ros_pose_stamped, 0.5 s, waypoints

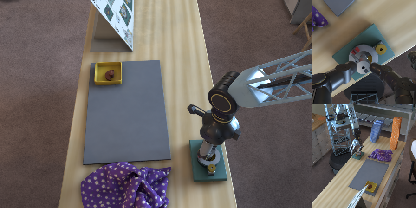R 694 -5 94, 0 0 -100, -6 -100 0, 24, tips 0 -26 176, 30 95 176, 0 21 178, -30 95 176. Camera 583 498 952, 33 -51 -80, -83 -56 2
pose: {position: {x: 0.6943, y: -0.0051, z: 0.0941}, orientation: {x: 1.000, y: -0.030, z: 0.001, w: 0.001}}
gripper: {position: 0.0239}
thumb: {thumb_x: 0.0000, thumb_y: -0.0259, thumb_z: 0.1757}
index: {index_x: 0.0303, index_y: 0.0948, index_z: 0.1760}
middle: {middle_x: 0.0000, middle_y: 0.0213, middle_z: 0.1781}
ring: {ring_x: -0.0303, ring_y: 0.0952, ring_z: 0.1763}

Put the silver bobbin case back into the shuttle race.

pose: {position: {x: 0.6949, y: -0.0056, z: 0.0847}, orientation: {x: 1.000, y: -0.030, z: 0.001, w: 0.001}}
gripper: {position: 0.0095}
thumb: {thumb_x: 0.0000, thumb_y: -0.0154, thumb_z: 0.1720}
index: {index_x: 0.0303, index_y: 0.0946, index_z: 0.1761}
middle: {middle_x: 0.0000, middle_y: 0.0054, middle_z: 0.1722}
ring: {ring_x: -0.0303, ring_y: 0.0948, ring_z: 0.1765}
